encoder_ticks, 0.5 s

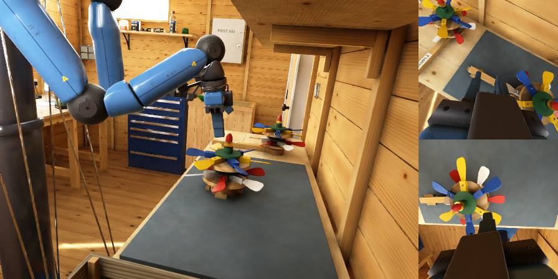R joints -29 26 98 4 -111 24, 533 51 238, 16 16 -97, 13 -98 -14, 0. L joints 20 -2 129 0 -84 0, 505 370 254, 64 23 -73, 34 -94 0, 33. Torso joints 836. Base. Camera 660 -696 432, -20 94 -27, 97 22 8
1719,2344,3160,2092,782,2323,0,2275,2026,3516,2047,1090,2046,33,836,0,0,2048

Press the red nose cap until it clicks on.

1660,2448,2987,2069,780,2139,0,2275,2026,3516,2047,1090,2046,33,836,0,0,2048
